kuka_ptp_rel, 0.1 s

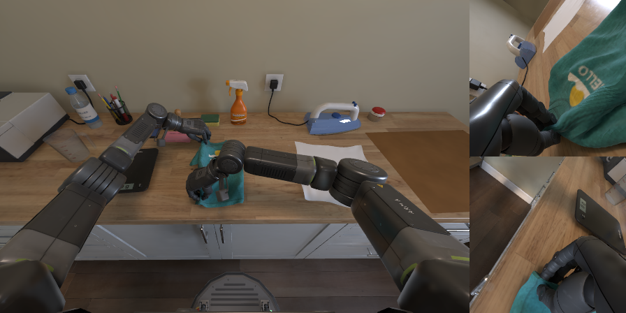R joints 64 15 -83 96 72 -56 -11, 369 113 942, 0 0 -100, 4 100 0, 0, tips 17 42 122, 21 57 125, 4 57 125, -12 53 121, -27 55 109. L joints 63 20 -49 39 103 -68 -95, 635 132 956, 27 -26 -93, 0 96 -27, 0, tips 15 -38 126, 23 -52 126, 4 -53 126, -12 -47 121, -28 -49 110. Torso joints 389. Base. Head 0 48. Camera 73 1 1480, 67 0 -74, 0 -100 0

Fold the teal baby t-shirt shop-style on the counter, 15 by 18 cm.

R: PTP_REL {A1 0.96, A2 1.02, A3 0.77, A4 1.83, A5 0.80, A6 -1.10, A7 0.79}
R: GRIP(0.0)
L: PTP_REL {A1 -0.15, A2 1.54, A3 -1.66, A4 3.22, A5 1.63, A6 2.62, A7 4.23}
